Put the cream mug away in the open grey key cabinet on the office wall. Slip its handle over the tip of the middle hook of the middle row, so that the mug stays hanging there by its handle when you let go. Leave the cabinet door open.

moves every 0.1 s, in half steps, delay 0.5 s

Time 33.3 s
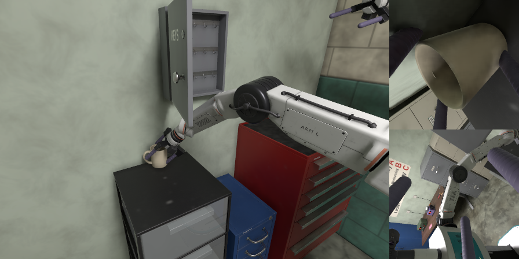C523 R629477450409525467471518594116e759521441 L451629465434572523573568495106e542535379

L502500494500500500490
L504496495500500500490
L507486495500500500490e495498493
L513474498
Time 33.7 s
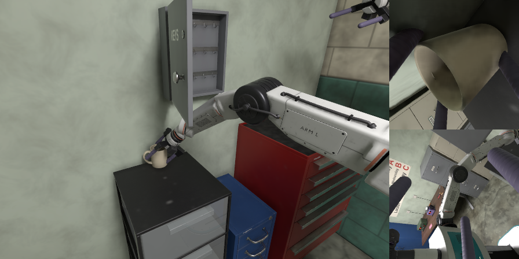C523 R629477450409525467471518594116e759521441 L451629466434572523573568495095e542536379

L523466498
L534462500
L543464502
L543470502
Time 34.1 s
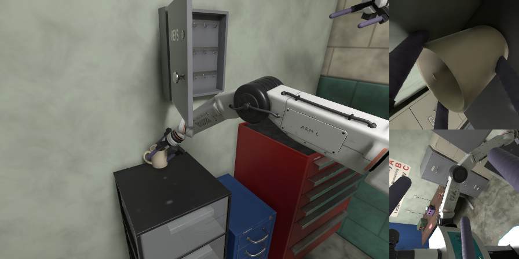C523 R629477450409525467471518594116e759521441 L451629465434572523573568495091e542535379

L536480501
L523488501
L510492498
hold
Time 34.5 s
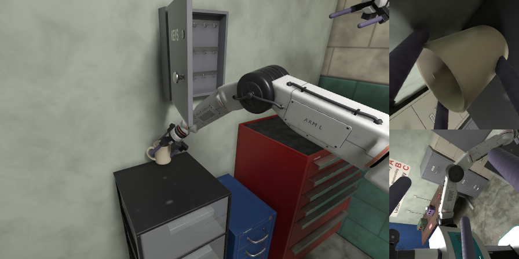C523 R629477450409525467471518594116e759521441 L457623466434572524573568495091e544528379

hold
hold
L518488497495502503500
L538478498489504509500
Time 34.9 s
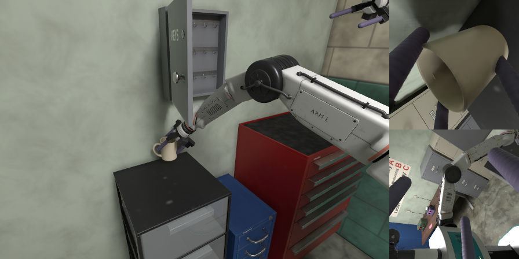C523 R629477450409525467471518594116e759521441 L463619467434572523573568495091e549522380

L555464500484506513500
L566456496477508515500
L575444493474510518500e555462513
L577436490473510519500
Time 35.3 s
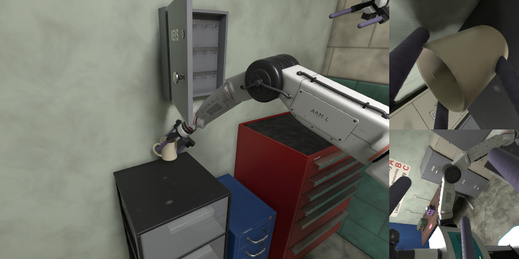C523 R628477450409525467471518594116e759521441 L464619467434572522572569493091e550521380

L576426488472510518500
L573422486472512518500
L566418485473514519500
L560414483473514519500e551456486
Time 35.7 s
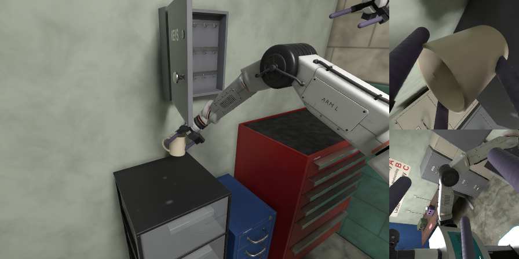C523 R629477450409525467471518594116e759521441 L478610467427567516563574478091e562512383

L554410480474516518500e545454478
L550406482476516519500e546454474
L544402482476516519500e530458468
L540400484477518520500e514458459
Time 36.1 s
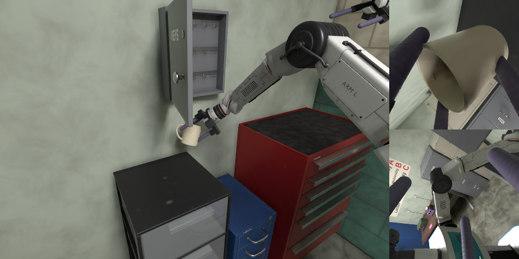C523 R629477450409525467471518594116e759521441 L492596465421560511551576460091e573503383

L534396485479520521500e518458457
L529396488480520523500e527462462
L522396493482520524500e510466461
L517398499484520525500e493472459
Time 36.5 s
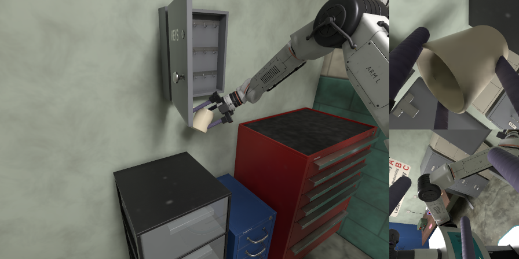C523 R629477450409525467471518594116e759520441 L505574461413549511532572438091e587489375

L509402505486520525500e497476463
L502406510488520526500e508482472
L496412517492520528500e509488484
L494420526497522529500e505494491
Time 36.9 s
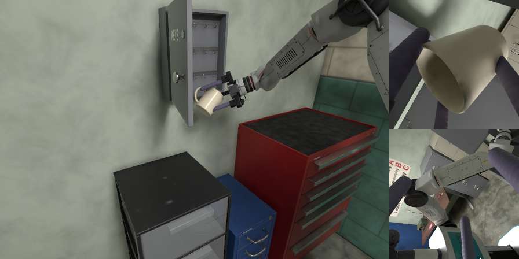C523 R629477450409525467471518594116e759520441 L512552459409536519510565424091e591479365

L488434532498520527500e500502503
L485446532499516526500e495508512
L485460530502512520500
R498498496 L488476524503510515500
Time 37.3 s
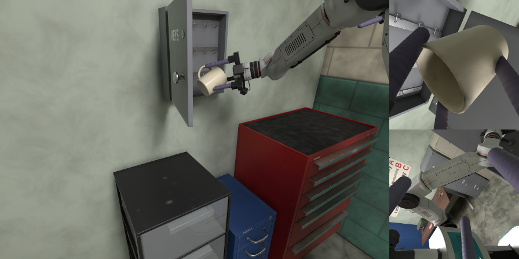C523 R629477450409525467471518594116e759520441 L513534462407522529489558419091e592475358

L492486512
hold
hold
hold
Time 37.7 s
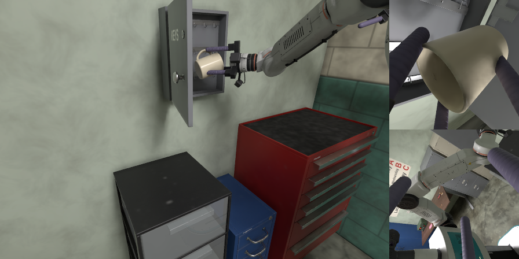C523 R629477450409525467471518594116e759521441 L511521469409505541467552421091e592474357

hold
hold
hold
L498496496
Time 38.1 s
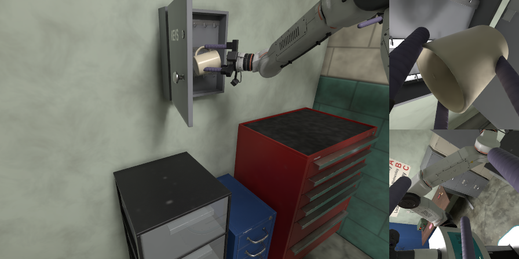C523 R629477450409525467471518594116e759521441 L509519472410500544462551423091e592475359

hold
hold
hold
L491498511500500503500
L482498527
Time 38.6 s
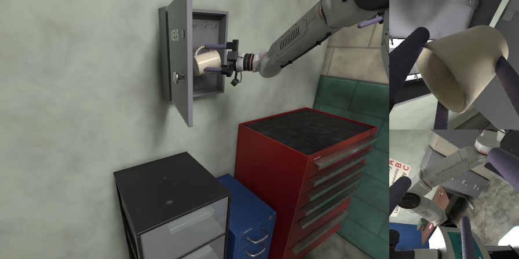C523 R629477450409525467471518594116e759521441 L509519472410500544462551423091e592475359

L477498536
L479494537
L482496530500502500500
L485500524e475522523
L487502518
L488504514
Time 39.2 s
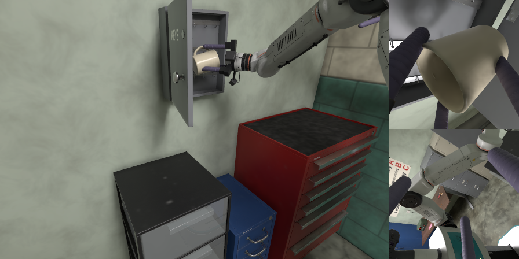C523 R629477450409525467471518594116e759521441 L507519476410499544462551423091e589478363

L491504511
L493502508
L495504506
L495504503
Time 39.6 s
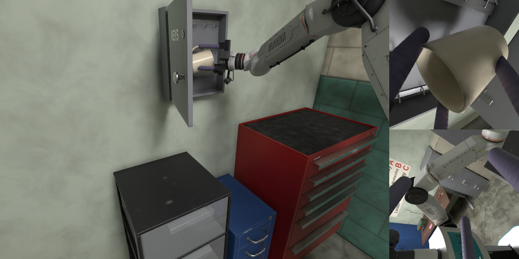C523 R629477450409525467471518594116e759520441 L502520484410500544462550423091e585482368

L496504502
L496504502
L497506500
L497506500
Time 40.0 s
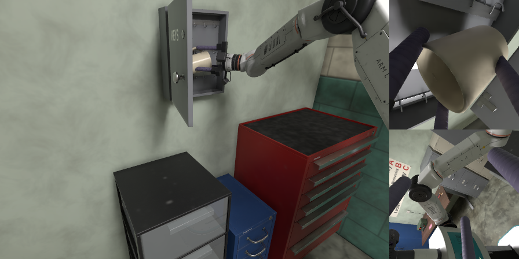C523 R629477450409525467471518594116e759520441 L501521487410500544462550423091e584485371

L498506499
L498504496
hold
hold
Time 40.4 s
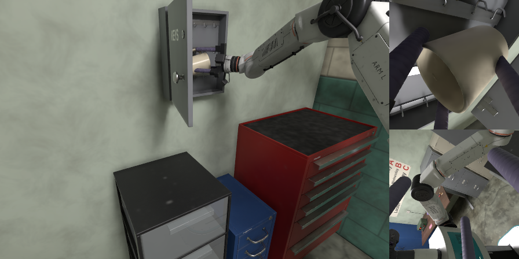C523 R629477450409525467471518594116e759520441 L500523488410500544462551423091e584486372

L500500497498500499516
hold
hold
L498500496
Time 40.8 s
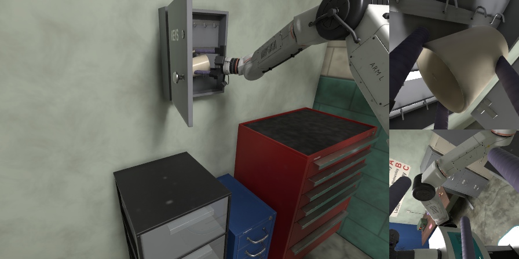C523 R629477450409525467471518594116e759520441 L500524489410499544461551423091e584487373

hold
hold
L509498489
L523498483
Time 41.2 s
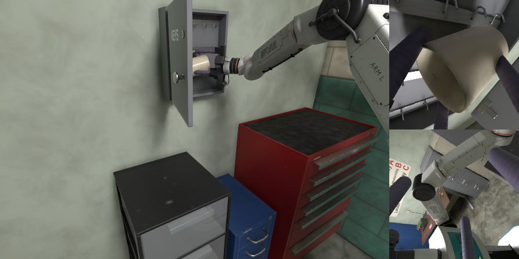C523 R629477450409525467471518594116e759520441 L500525489410500544462550423107e583487373

L542496475e521486491
L557496467e531480485
L572498459500500500509e524476475
L583498455e518474470
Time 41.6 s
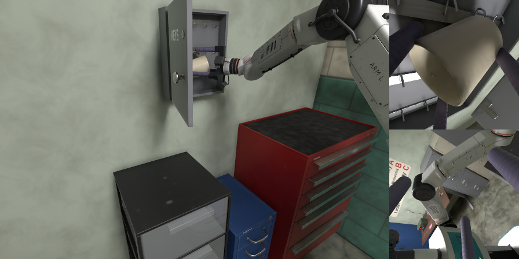C523 R629477450409525467471518594116e759520441 L500525489410500544462550423107e584487372

L587500451e510476469
L588500452e512478471
L580500455e510482477
L568498464e499488483
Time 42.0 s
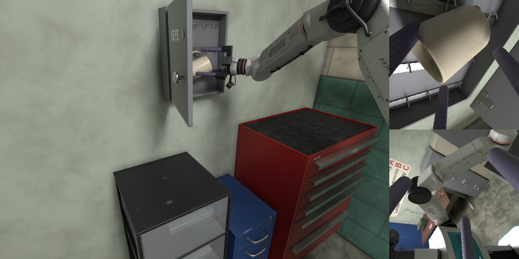C523 R629477450409525467471518594116e759520441 L508525485411500545461550423107e589483369

L545498475e497496492
L516498487e502502501
L502500494e500504506
hold
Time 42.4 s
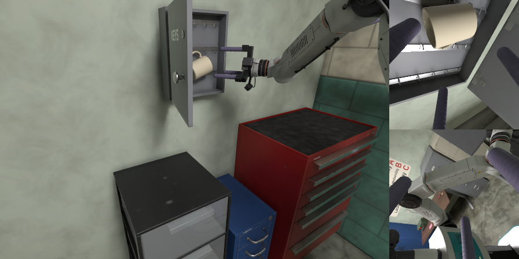C523 R629477450409525467471518594116e759520441 L527525475411500545461550423116e593476361

hold
hold
hold
hold
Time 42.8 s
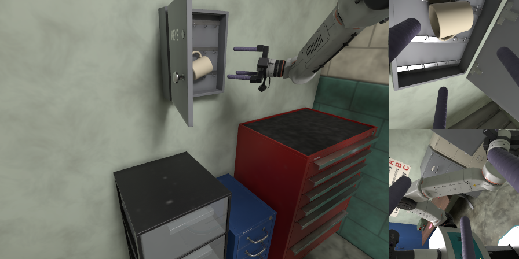C523 R629477450409525467471518594116e759520441 L538525470410500545461550423116e593473357

L500498497
hold
hold
hold
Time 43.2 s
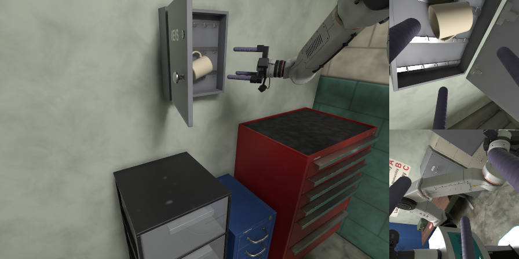C523 R629477450409525467471518594116e759520441 L538525470410500544462550422116e593474357

hold
hold
hold
hold
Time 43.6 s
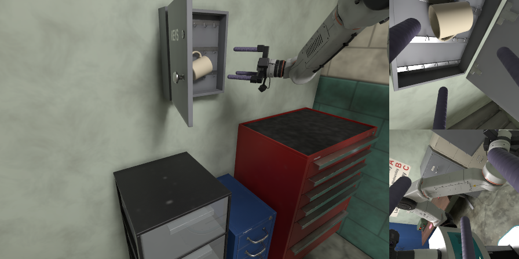C523 R629477450409525467471518594116e759520441 L538525470410500544462550422116e593474357

hold
hold
hold
hold
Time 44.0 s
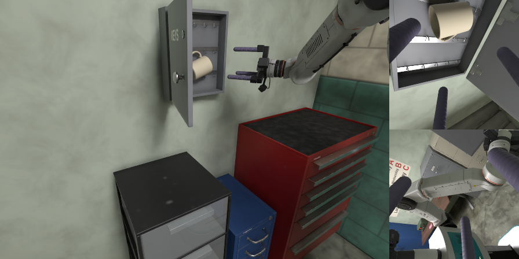C523 R629477450409525467471518594116e759520441 L538525470410500544462550422116e594474357

done
